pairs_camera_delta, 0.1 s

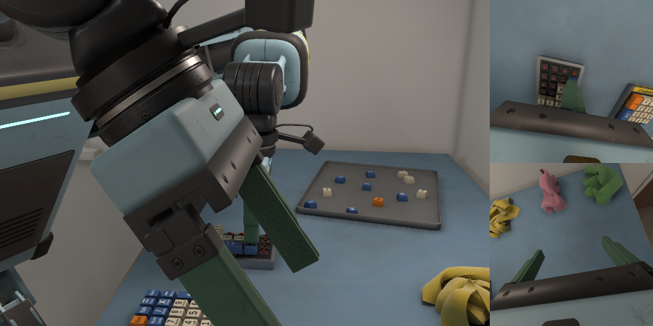R 25 73 294, 55 82 15, -15 28 -95, 110. L 10 101 769, -1 96 28, -12 28 -95, 0. Base. Camera 363, 1 -96 -28

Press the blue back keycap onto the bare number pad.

R: position x=+0 y=-1 z=+0 | L: position x=+12 y=-23 z=+17 rotation rx=+0.0 ry=+4.7 rz=+1.4 grip=+23 | base forward=+0 left=+0 turn_left=+0.0
